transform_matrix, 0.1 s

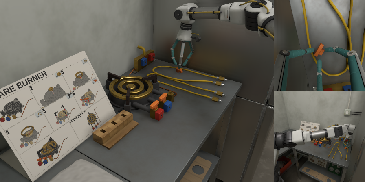R 242 -899 862, 7 2 -100, 97 23 7, 38, tips 0 -25 199, 22 13 200, -22 13 199. Base. Camera 597 347 1489, -8 -84 -53, -100 9 0
matrix: -0.229 0.971 0.069 0.242 0.973 0.228 0.022 -0.899 0.005 0.072 -0.997 0.862; gripper: 0.038; thumb: 0.000 -0.025 0.199; index: 0.022 0.013 0.200; middle: -0.022 0.013 0.199
base: 0.000 0.000 0.000

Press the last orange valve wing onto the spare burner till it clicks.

matrix: -0.229 0.971 0.067 0.242 0.973 0.228 0.016 -0.899 0.000 0.069 -0.998 0.855; index: 0.022 0.012 0.200; middle: -0.022 0.014 0.199
